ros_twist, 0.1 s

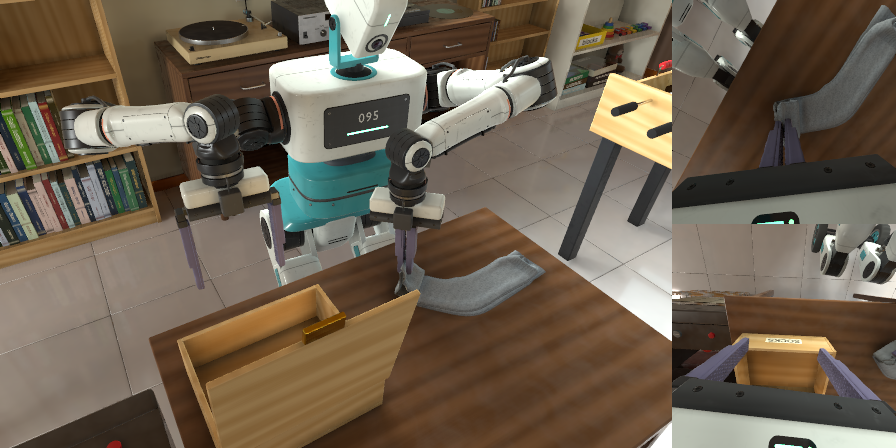R 384 -356 152, 17 0 -98, 0 100 0, 128. L 405 -37 58, 5 6 -100, 67 74 8, 5. Base. Camera 996 -451 718, -72 32 -62, 40 92 0

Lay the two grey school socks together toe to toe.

right_twist: {linear: {x: 0.000, y: 0.000, z: 0.000}, angular: {x: 0.00, y: 0.00, z: 0.00}}
right_gripper: {position: 0.128}
left_twist: {linear: {x: 0.012, y: 0.030, z: 0.041}, angular: {x: -0.13, y: 0.06, z: 0.15}}
left_gripper: {position: 0.000}
cmd_vel: {linear: {x: 0.000, y: 0.000}, angular: {z: 0.00}}
